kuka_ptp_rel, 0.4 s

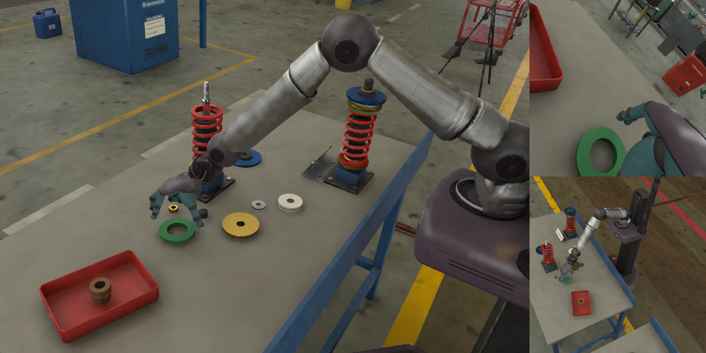R joints -19 63 -1 76 12 4 -11, 678 217 791, -1 0 -100, 95 31 -1, 96, tips 15 -13 123, 24 104 125, 7 107 125, -10 41 66, -21 39 60. Torso joints 695. Base. Camera 65 869 1502, 42 -72 -55, -84 -54 7

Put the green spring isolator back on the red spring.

PTP_REL {A1 0.19, A2 0.47, A3 0.19, A4 -0.12, A5 -0.09, A6 -0.34, A7 -0.09}
